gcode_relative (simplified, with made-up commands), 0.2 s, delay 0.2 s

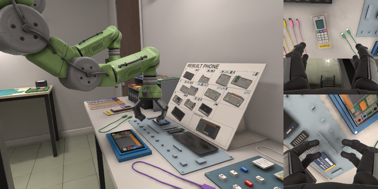R 495 -18 46, -6 -7 -100, -80 60 0, 53, tips 18 -35 135, 18 34 134, -18 34 134, -18 -34 134. L 432 290 173, 0 0 -100, 0 -100 0, 126, tips 18 74 147, 18 -74 147, -18 -74 147, -18 74 147. Base. Camera 207 -693 303, 34 92 -19, 93 -36 -5

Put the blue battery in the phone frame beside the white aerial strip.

T1 G91 G1 X18.6 Y13.9 Z-5.1 A0.9 B-0.3 C7.5 S53.1
